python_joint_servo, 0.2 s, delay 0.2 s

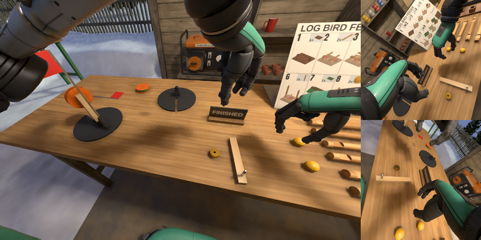R joints 47 68 -11 126 93 -82 -11, 452 -218 97, -1 0 -100, 57 82 -1, 38, tips 15 20 125, 24 74 125, 6 73 125, -10 40 66, -21 39 60. L joints 121 31 -73 116 84 -82 50, 448 -43 204, 0 0 -100, -79 62 0, 39, tips 15 -20 124, 24 -74 125, 6 -74 125, -10 -40 66, -21 -39 60. Torso joints 125. Base. Head 11 30. Camera 214 18 357, 67 17 -72, 19 -98 -6
right.servo_j([0.817, 1.179, -0.188, 2.204, 1.631, -1.437, -0.184])
right.gripper.move(0.038)
right.move_thumb(0.015, 0.020, 0.125)
right.move_index(0.024, 0.074, 0.125)
right.move_middle(0.006, 0.073, 0.125)
right.move_ring(-0.010, 0.040, 0.066)
right.move_little(-0.021, 0.039, 0.060)
left.servo_j([2.111, 0.533, -1.276, 2.019, 1.458, -1.431, 0.873])
left.gripper.move(0.039)
left.move_thumb(0.015, -0.020, 0.124)
left.move_index(0.024, -0.074, 0.125)
left.move_middle(0.006, -0.074, 0.125)
left.move_ring(-0.010, -0.040, 0.066)
left.move_little(-0.021, -0.039, 0.060)
torso.move(0.125)
base.move(0.000, 0.000, 0.000)
head.move(0.198, 0.516)

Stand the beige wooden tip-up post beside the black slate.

right.servo_j([0.824, 1.179, -0.185, 2.206, 1.635, -1.442, -0.181])
right.gripper.move(0.039)
right.move_thumb(0.015, 0.020, 0.124)
right.move_index(0.024, 0.073, 0.125)
right.move_ring(-0.011, 0.040, 0.066)
left.servo_j([1.876, 0.510, -1.366, 2.035, 1.463, -1.134, 0.342])
left.move_thumb(0.015, -0.019, 0.125)
left.move_middle(0.007, -0.075, 0.125)
torso.move(0.124)
head.move(0.196, 0.517)
